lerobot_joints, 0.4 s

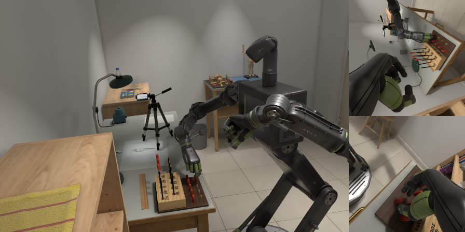R joints 41 52 -60 114 84 -64 -44, 353 -131 67, -1 -2 -100, -4 100 -2, 24, tips 15 28 124, 24 67 125, 6 66 125, -10 40 66, -21 39 59. L joints 39 85 -7 122 127 -70 -81, 373 262 401, 65 -18 -74, 28 96 2, 10, tips 18 -29 106, 18 -64 108, 7 -44 74, -10 -40 66, -21 -39 60. Torso joints 414. Base. Camera 788 1033 837, -27 -90 -34, -94 32 -8
{"right_j1.pos": 40.6, "right_j2.pos": 51.8, "right_j3.pos": -59.8, "right_j4.pos": 113.7, "right_j5.pos": 84.0, "right_j6.pos": -63.6, "right_j7.pos": -43.9, "right_grip.pos": 25, "right_thumb_x.pos": 14.8, "right_thumb_y.pos": 27.7, "right_thumb_z.pos": 124.3, "right_index_x.pos": 23.6, "right_index_y.pos": 66.5, "right_index_z.pos": 125.0, "right_middle_x.pos": 6.2, "right_middle_y.pos": 66.2, "right_middle_z.pos": 125.4, "right_ring_x.pos": -10.2, "right_ring_y.pos": 40.4, "right_ring_z.pos": 66.1, "right_little_x.pos": -21.1, "right_little_y.pos": 38.8, "right_little_z.pos": 59.4, "left_j1.pos": 38.8, "left_j2.pos": 85.0, "left_j3.pos": -6.6, "left_j4.pos": 122.4, "left_j5.pos": 126.8, "left_j6.pos": -70.2, "left_j7.pos": -81.3, "left_grip.pos": 10, "left_thumb_x.pos": 17.7, "left_thumb_y.pos": -29.5, "left_thumb_z.pos": 106.4, "left_index_x.pos": 17.9, "left_index_y.pos": -64.2, "left_index_z.pos": 107.5, "left_middle_x.pos": 6.5, "left_middle_y.pos": -43.8, "left_middle_z.pos": 74.1, "left_ring_x.pos": -9.7, "left_ring_y.pos": -40.1, "left_ring_z.pos": 66.0, "left_little_x.pos": -21.0, "left_little_y.pos": -38.7, "left_little_z.pos": 59.6, "t1.pos": 413.8, "forward.pos": 0.0, "left.pos": 0.0, "turn_left.pos": 0.0}

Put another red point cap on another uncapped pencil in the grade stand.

{"right_j1.pos": 39.0, "right_j2.pos": 51.0, "right_j3.pos": -60.6, "right_j4.pos": 111.6, "right_j5.pos": 82.8, "right_j6.pos": -61.9, "right_j7.pos": -45.9, "right_grip.pos": 25, "right_thumb_x.pos": 14.7, "right_thumb_y.pos": 27.7, "right_thumb_z.pos": 124.4, "right_index_x.pos": 23.6, "right_index_y.pos": 66.6, "right_index_z.pos": 125.0, "right_middle_x.pos": 6.2, "right_middle_y.pos": 66.1, "right_middle_z.pos": 125.5, "right_ring_x.pos": -10.3, "right_ring_y.pos": 40.7, "right_ring_z.pos": 65.3, "right_little_x.pos": -21.6, "right_little_y.pos": 38.7, "right_little_z.pos": 59.6, "left_j1.pos": 38.8, "left_j2.pos": 85.0, "left_j3.pos": -6.6, "left_j4.pos": 122.4, "left_j5.pos": 126.8, "left_j6.pos": -70.2, "left_j7.pos": -81.3, "left_grip.pos": 10, "left_thumb_x.pos": 17.7, "left_thumb_y.pos": -29.2, "left_thumb_z.pos": 106.3, "left_index_x.pos": 17.9, "left_index_y.pos": -64.1, "left_index_z.pos": 107.5, "left_middle_x.pos": 6.5, "left_middle_y.pos": -43.3, "left_middle_z.pos": 73.7, "left_ring_x.pos": -9.8, "left_ring_y.pos": -40.1, "left_ring_z.pos": 66.1, "left_little_x.pos": -20.7, "left_little_y.pos": -38.7, "left_little_z.pos": 59.6, "t1.pos": 413.7, "forward.pos": 0.0, "left.pos": 0.0, "turn_left.pos": 0.0}
